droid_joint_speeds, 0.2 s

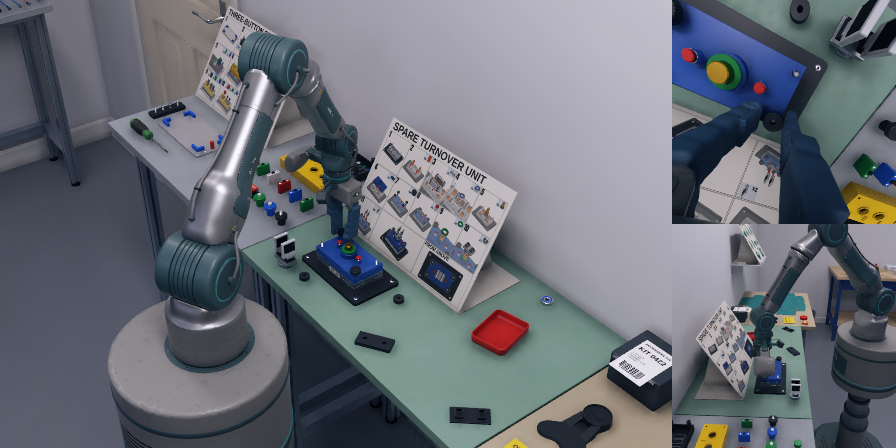R joints -15 41 105 0 34 19, 550 140 929, -1 0 -100, 6 100 0, 29. Torso joints 260. Base. Camera -745 -1081 2218, 59 56 -58, 68 -74 -2

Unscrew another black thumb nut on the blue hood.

[0.01, 0.02, -0.03, -0.02, 0.02, 0.70, 0.68, 0.000, 0.000, 0.000, 0.00]
